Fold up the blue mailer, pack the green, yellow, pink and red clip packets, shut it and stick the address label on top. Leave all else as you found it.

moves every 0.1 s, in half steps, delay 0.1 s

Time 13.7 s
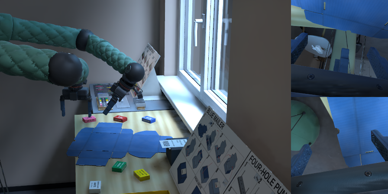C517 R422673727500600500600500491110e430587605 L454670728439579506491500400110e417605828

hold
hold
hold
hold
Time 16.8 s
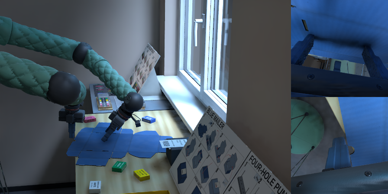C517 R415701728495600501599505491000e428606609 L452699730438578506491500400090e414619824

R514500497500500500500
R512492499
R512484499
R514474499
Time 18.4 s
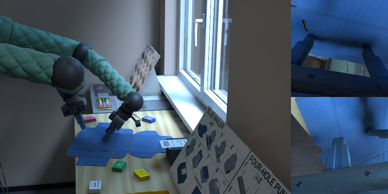C517 R431687727541591497591459492000e432593613 L453699730438578506491500400090e414619824

R536502496496500464500e508496526
R536502496495500462500e506504530
R532506496498500464500e504510528
R530510496498500470500
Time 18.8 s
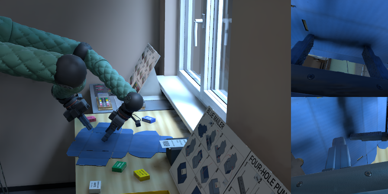C517 R439689726564577495577436493000e433593619 L453699730438578506491500400090e414619824

R524512498498500476500
R514506497499500486500
hold
hold
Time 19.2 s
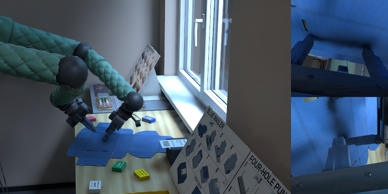C517 R443691726572569494569428494000e434594622 L453699730438579506491500400090e414619824

hold
R498498500
hold
R498500500
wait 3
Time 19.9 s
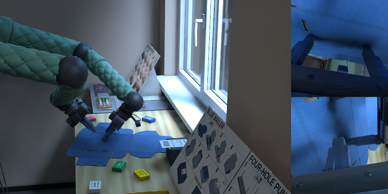C517 R443691726572569494569428494000e434595622 L453699730438579506491500400090e414619824

R460498479
R421500459e493514482
R407500452e493516478
R407502454e493520478
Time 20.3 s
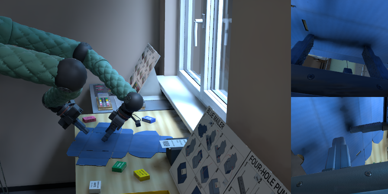C517 R429691719572569494569428494000e433597619 L453699730438579506491500400090e414619824

R409512460e491532487
R411526464e490542497
R436548474
R467562482
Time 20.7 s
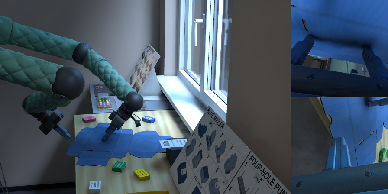C517 R412697712572569495569428494000e430606618 L453699730438579506491500400090e414619824

R505556488
R534538492e497500492
R532512496e501486492
R516490499500500500500
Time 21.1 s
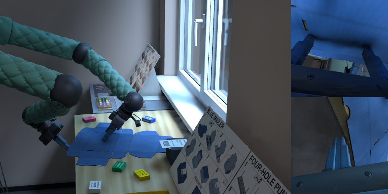C517 R416706710572569494569428494000e429609617 L453699730438578506491500400090e414619824

R506472498
R504462498
R510458497
R516454497e505462488
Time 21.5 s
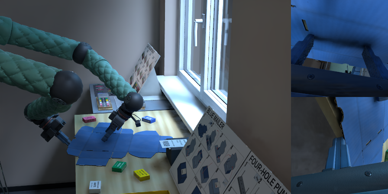C517 R417699710572570494569428494000e430604614 L453699730438579506491500400090e414619824

R522456497e505460488
R528458496e503460486
R534462496
R536468496
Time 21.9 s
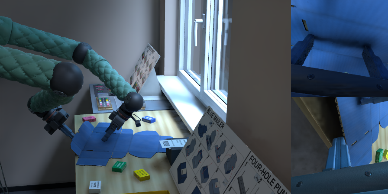C517 R423691709571570494569428494000e431596611 L453699730438579506491500400090e414619824

R540474495
R542480495
R546488495
R546496495e499480492
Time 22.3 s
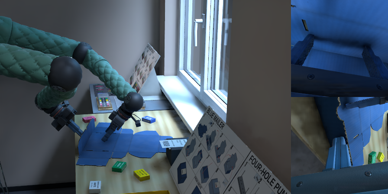C517 R432688708571570494570428494000e430591607 L453699730438579506491500400090e414619824

R542504495
R534508498
R528510498
R518508499
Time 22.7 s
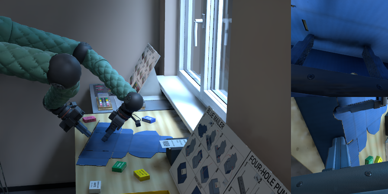C517 R440689708572570494569428494000e430589606 L453699730438579506491500400090e414619824

R510506499
hold
hold
hold
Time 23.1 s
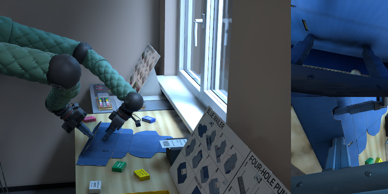C517 R441690708572569494569428494000e430590606 L453699730438579506491500400090e414619824

R462478501500500504500
R426458499501500510500e499488492
R425450491501500522500e494474474
R446448477502500532500e484460447
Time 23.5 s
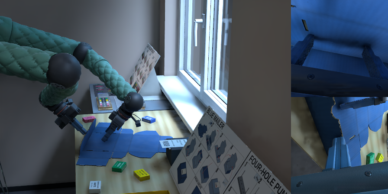C517 R430683707566575495575434493000e430587603 L453699730438578506491500400090e414619824

R487450455504500530500e473444420
R530458438504500524500 L490520501500500496500
R564472442501500518500 L490522501499500482500
R589482454501500516500 L490524501498500470500
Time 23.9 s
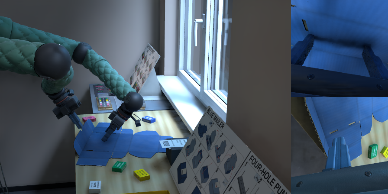C517 R435675696551586496586449492000e423575585 L453699730443582505491500400090e413619826

R598496474501500514500e484472467 L490526503498500464500e486494529
R603504483501500514500e493480490 L492526503498500464500e486494529
R607506487501500514500e500488500 L492526503498500464500e484500527
R603508487501500514500e505498508 L492526503498500470500e485506521
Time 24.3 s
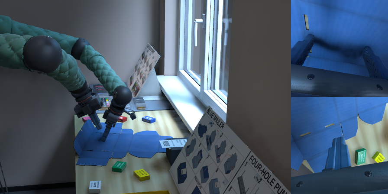C517 R457675691541591497591459492000e420570581 L452700730467594503491500400090e410615834

R608506489503500512500e509500515 L492526501499500482500e491508511
R604506491503500512500e511508521 L494524500
R604506499501500512500e518514535
R601510511501500514500e528518554
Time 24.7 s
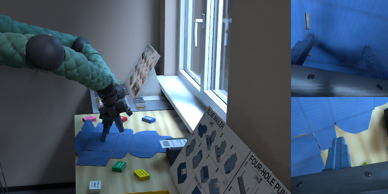C517 R481677690531595498595469492000e423570585 L452700730475597502491500400090e409614837

R598514528501500514500e533526568
R595516542501500512500e535534582
R590518550501500512500e536540594
R592518554503500512500e535544602
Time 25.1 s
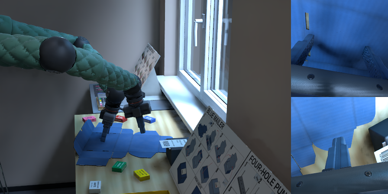C517 R503681698520598498598480492000e430575601 L452700730474597502491500400090e409614836

R590518552503500510500
R588520550501500510500
R590518550501500512500
R587522548501500512500
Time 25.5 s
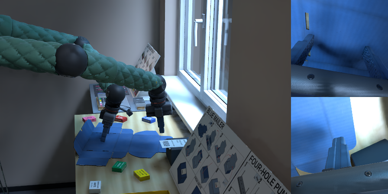C517 R523686709510599500599490491000e435586624 L452700730474597502491500400090e409614836

R565546538501500508500e507570634
R542566525500500504500
R519548509
hold
